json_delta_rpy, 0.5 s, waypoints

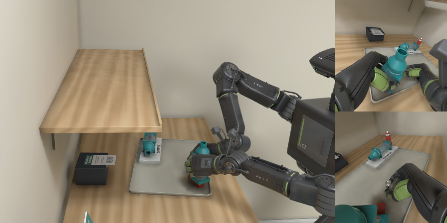R 494 -204 863, 69 -4 -73, -5 -100 1, 11, tips 15 27 124, 15 64 126, 6 43 74, -10 40 66, -22 39 60. L 497 -101 917, -30 -71 -63, -91 41 -3, 40, tips 17 -18 124, 22 -72 126, 5 -74 125, -12 -70 122, -28 -68 109. Base. Camera 1017 972 1597, -31 -87 -37, -95 32 4

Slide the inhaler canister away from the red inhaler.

{"right": {"position": {"x": -0.5, "y": -10.0, "z": 3.1}, "rotation": {"roll": 0.3, "pitch": 4.8, "yaw": 2.2}, "grip": 0.00, "thumb": {"thumb_x": 2.5, "thumb_y": 22.9, "thumb_z": -7.1}, "index": {"index_x": 3.8, "index_y": -23.3, "index_z": -8.5}, "middle": {"middle_x": 0.0, "middle_y": 0.1, "middle_z": -2.9}, "ring": {"ring_x": 0.0, "ring_y": 0.0, "ring_z": -3.0}, "little": {"little_x": 1.0, "little_y": 0.0, "little_z": -3.0}}, "left": {"position": {"x": 0.0, "y": 0.7, "z": 0.0}, "rotation": {"roll": -0.1, "pitch": 0.0, "yaw": 0.0}, "grip": 0.26, "thumb": {"thumb_x": 3.7, "thumb_y": -50.0, "thumb_z": -22.1}, "index": {"index_x": -2.1, "index_y": 28.0, "index_z": -10.0}, "middle": {"middle_x": 0.2, "middle_y": 19.8, "middle_z": -7.2}, "ring": {"ring_x": 0.4, "ring_y": 5.2, "ring_z": -1.2}, "little": {"little_x": 0.1, "little_y": -0.1, "little_z": 0.0}}, "base": {"forward": -0.1, "left": -0.2, "turn_left": 0.0}}
